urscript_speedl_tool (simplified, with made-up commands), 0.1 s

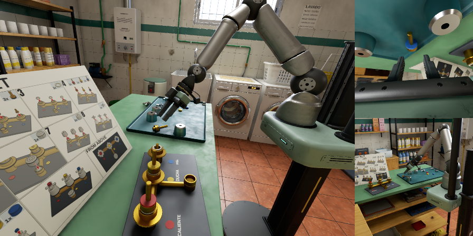R -37 265 636, -56 77 -31, 48 0 -87, 39. Base. Camera 1210, 3 39 92, 100 -8 0

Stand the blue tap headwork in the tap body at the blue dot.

speedl(in_tool([0.016, -0.011, 0.036, 0.00, 0.00, 0.00]), a=5)
rq_move(165)
set_base([0.000, 0.000, 0.00])
